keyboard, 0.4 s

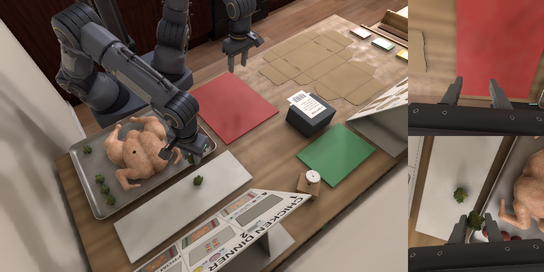R -83 652 376, 1 100 -1, -88 1 48, 31. L 85 604 741, -1 100 0, -83 0 -56, 49. Base. Camera 742, -6 82 57, 100 7 0

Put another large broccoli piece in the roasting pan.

R> a95 r5 w4 q16 x2
